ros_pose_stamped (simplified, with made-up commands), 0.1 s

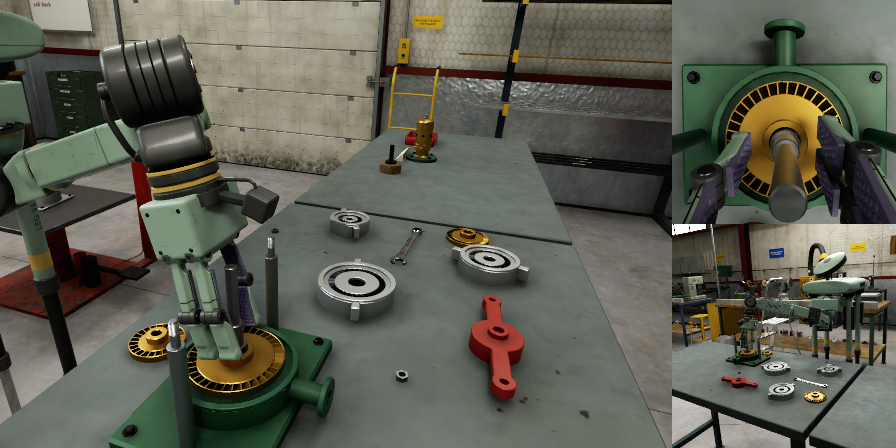R 832 -217 88, 26 -1 -97, -3 -100 0, 48. Base. Camera 1031 -546 359, -25 89 -38, 96 29 4
pose: {position: {x: 0.8324, y: -0.2167, z: 0.0876}, orientation: {x: 0.991, y: -0.017, z: 0.130, w: 0.003}}
gripper: {position: 0.0485}
base: {forward: 0.0000, left: 0.0000, turn_left: 0.000}

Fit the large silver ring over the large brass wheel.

pose: {position: {x: 0.8313, y: -0.2177, z: 0.1296}, orientation: {x: 0.991, y: -0.018, z: 0.130, w: 0.003}}
base: {forward: -0.0001, left: 0.0001, turn_left: 0.000}
